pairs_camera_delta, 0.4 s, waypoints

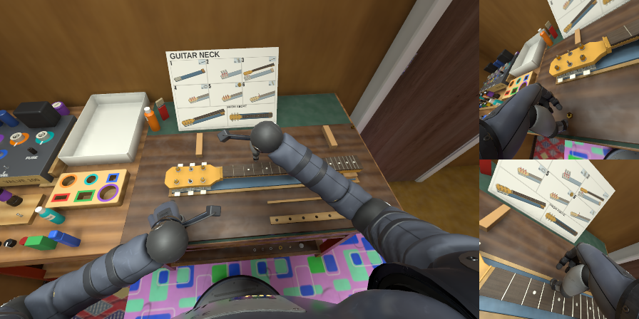R 54 -21 683, 0 59 81, 9 -80 59, 12, tips 15 28 124, 15 66 126, 6 43 74, -10 40 66, -21 39 59. L -172 185 590, 0 58 81, 53 69 -50, 12, tips 15 -28 125, 15 -65 125, 7 -43 74, -10 -40 66, -22 -39 59. Base. Head -9 54. Camera 1492, 0 -59 -81

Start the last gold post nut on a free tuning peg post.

R: position x=+152 y=-57 z=+41 rotation rx=+0.0 ry=+0.1 rz=+0.0 grip=-1 thumb thumb_x=+0 thumb_y=+0 thumb_z=+0 index index_x=+0 index_y=-1 index_z=+0 middle middle_x=+0 middle_y=+0 middle_z=+0 ring ring_x=+0 ring_y=+0 ring_z=+0 little little_x=-1 little_y=+0 little_z=+0 | L: position x=+4 y=+4 z=+1 rotation rx=-0.2 ry=-1.4 rz=-1.6 grip=-1 thumb thumb_x=+0 thumb_y=+0 thumb_z=+0 index index_x=+0 index_y=+0 index_z=+0 middle middle_x=+0 middle_y=+0 middle_z=+0 ring ring_x=+0 ring_y=+0 ring_z=+0 little little_x=+0 little_y=+0 little_z=+0 | base forward=+0 left=+0 turn_left=+0.0
